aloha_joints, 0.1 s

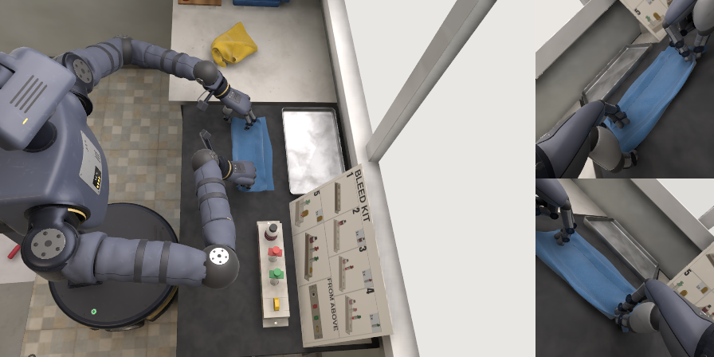R joints 87 16 -105 108 41 -77 97, 505 31 841, 5 0 -100, 99 11 5, 0, tips 16 38 126, 25 49 125, 8 50 127, -10 43 56, -22 42 51. L joints 26 53 -29 114 50 -67 16, 523 249 836, 4 -2 -100, -92 40 -5, 47, tips 15 -15 124, 24 -77 126, 6 -77 125, -10 -40 66, -21 -39 60. Torso joints 632. Base. Camera 368 -518 1995, 17 42 -89, 98 -16 11
[0.460, 0.918, -0.508, 1.996, 0.880, -1.166, 0.271, 0.49, 0.015, -0.015, 0.124, 0.024, -0.077, 0.126, 0.006, -0.077, 0.125, -0.010, -0.040, 0.066, -0.021, -0.039, 0.060, 1.520, 0.276, -1.840, 1.885, 0.713, -1.349, 1.699, 0.00, 0.016, 0.038, 0.126, 0.025, 0.049, 0.125, 0.008, 0.050, 0.127, -0.010, 0.043, 0.056, -0.022, 0.042, 0.051, 0.632, 0.000, 0.000, 0.000]

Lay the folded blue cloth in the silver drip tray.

[0.461, 0.911, -0.512, 1.987, 0.874, -1.159, 0.268, 0.33, 0.015, -0.022, 0.124, 0.023, -0.077, 0.125, 0.006, -0.077, 0.125, -0.010, -0.040, 0.066, -0.021, -0.039, 0.059, 1.520, 0.276, -1.840, 1.882, 0.715, -1.346, 1.697, 0.00, 0.017, 0.062, 0.117, 0.021, 0.041, 0.122, 0.005, 0.039, 0.120, -0.010, 0.043, 0.056, -0.021, 0.041, 0.051, 0.632, 0.000, 0.000, 0.000]
